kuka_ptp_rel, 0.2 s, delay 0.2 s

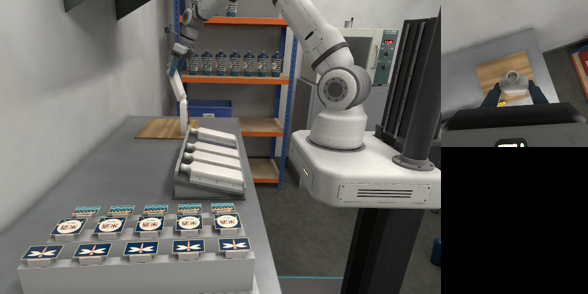R joints 44 36 78 13 46 -39, 591 -456 242, 37 -12 -92, -23 -97 4, 58. Torso joints 543. Base. Camera 405 810 383, -1 -94 -35, -100 0 2

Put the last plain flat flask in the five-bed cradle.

PTP_REL {A1 -2.58, A2 -2.74, A3 3.09, A4 -5.55, A5 6.81, A6 3.31}
GRIP(47.9)
